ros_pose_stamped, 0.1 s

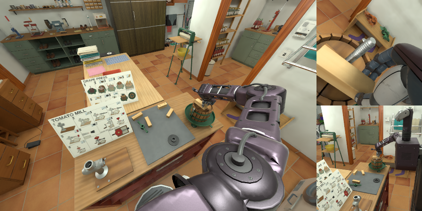R 359 -607 1061, -1 1 -100, -6 -100 -1, 24, tips 12 20 104, 20 56 106, 5 57 105, -9 36 47, -18 35 43. Base. Camera 117 -49 1614, 56 -37 -74, -55 -83 0
pose: {position: {x: 0.3594, y: -0.6071, z: 1.0612}, orientation: {x: -1.000, y: 0.030, z: 0.004, w: 0.005}}
gripper: {position: 0.0245}
thumb: {thumb_x: 0.0119, thumb_y: 0.0197, thumb_z: 0.1044}
index: {index_x: 0.0199, index_y: 0.0565, index_z: 0.1056}
middle: {middle_x: 0.0052, middle_y: 0.0571, middle_z: 0.1047}
ring: {ring_x: -0.0088, ring_y: 0.0357, ring_z: 0.0467}
little: {little_x: -0.0183, little_y: 0.0351, little_z: 0.0428}
base: {forward: 0.0000, left: 0.0000, turn_left: 0.000}

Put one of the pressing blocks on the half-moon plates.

pose: {position: {x: 0.3612, y: -0.6178, z: 1.0453}, orientation: {x: -0.999, y: 0.048, z: 0.002, w: 0.000}}
gripper: {position: 0.0095}
thumb: {thumb_x: 0.0143, thumb_y: 0.0434, thumb_z: 0.0965}
index: {index_x: 0.0182, index_y: 0.0434, index_z: 0.1015}
middle: {middle_x: 0.0046, middle_y: 0.0475, middle_z: 0.1012}
ring: {ring_x: -0.0091, ring_y: 0.0359, ring_z: 0.0463}
little: {little_x: -0.0180, little_y: 0.0350, little_z: 0.0428}
base: {forward: 0.0001, left: -0.0001, turn_left: 0.000}
